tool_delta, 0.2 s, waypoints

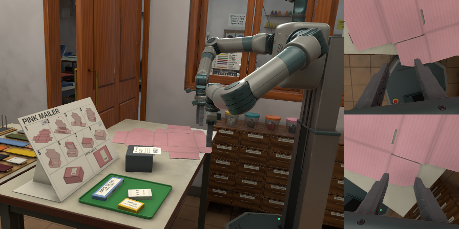R 194 476 1731, 2 99 -11, -18 11 98, 50. L 208 475 1385, 1 100 10, 10 -10 99, 51. Base. Camera 535, 1 24 97, 100 -6 0

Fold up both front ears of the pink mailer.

R500495498500500500500 L498496499500500500500 B502483492
